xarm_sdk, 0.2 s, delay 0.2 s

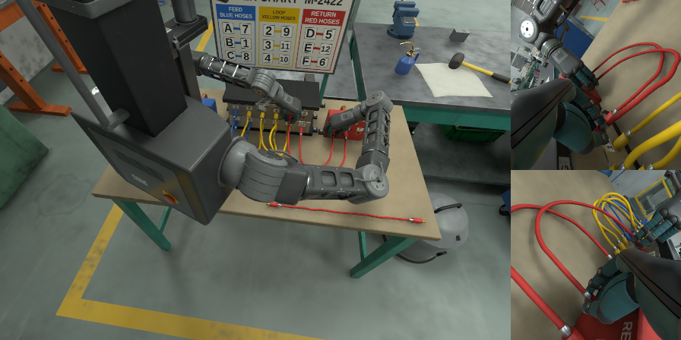R 557 -321 878, 26 16 -95, -53 85 0, 8, tips 21 35 124, 27 59 126, 6 58 126, -10 44 56. L 485 -141 937, 30 7 -95, -29 96 -2, 9, tips 19 -35 124, 25 -57 126, 7 -59 127, -10 -43 56. Base. Camera -252 -393 1652, 50 29 -82, 49 -87 0
right.set_servo_cartesian([557.3, -320.6, 878.0, 179.8, 17.8, -148.4])
right.set_gripper_position(74)
right.move_thumb(20.8, 35.1, 124.2)
right.move_index(26.7, 58.7, 126.3)
right.move_middle(6.4, 58.2, 126.2)
right.move_ring(-10.2, 43.6, 55.7)
left.set_servo_cartesian([485.0, -140.8, 937.4, -178.9, 17.7, -162.6])
left.set_gripper_position(77)
left.move_thumb(19.2, -34.6, 124.0)
left.move_index(25.4, -57.4, 126.2)
left.move_middle(7.0, -59.1, 126.7)
left.move_ring(-9.9, -42.8, 55.7)
base.move(0.0, 0.0, 0.0)

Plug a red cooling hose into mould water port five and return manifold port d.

right.set_servo_cartesian([563.1, -319.1, 880.1, 180.0, 18.5, -148.4])
right.set_gripper_position(0)
right.move_thumb(21.7, 75.8, 101.0)
right.move_index(19.0, 34.9, 115.2)
right.move_middle(4.4, 35.5, 113.1)
left.set_servo_cartesian([492.2, -136.6, 938.0, -178.9, 18.2, -162.0])
left.set_gripper_position(0)
left.move_thumb(21.0, -74.4, 102.2)
left.move_index(18.9, -34.7, 115.3)
left.move_middle(4.5, -35.3, 113.3)
left.move_ring(-9.9, -42.4, 56.0)
base.move(0.2, 0.1, 0.1)
